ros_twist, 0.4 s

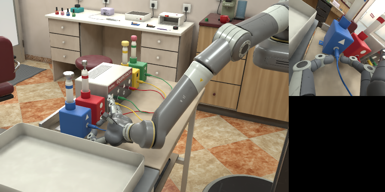R 639 520 42, 92 -26 -31, -7 -86 51, 16, tips 0 -21 158, 30 125 156, 0 18 160, -30 123 159. Camera 77 1376 651, 36 -83 -42, -91 -42 5

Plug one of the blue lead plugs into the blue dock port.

twist: {linear: {x: 0.002, y: -0.006, z: -0.001}, angular: {x: 0.00, y: 0.00, z: 0.17}}
gripper: {position: 0.006}
thumb: {thumb_x: 0.000, thumb_y: 0.012, thumb_z: 0.000}
index: {index_x: 0.000, index_y: 0.000, index_z: 0.000}
middle: {middle_x: 0.000, middle_y: -0.013, middle_z: -0.002}
ring: {ring_x: 0.000, ring_y: 0.000, ring_z: 0.000}
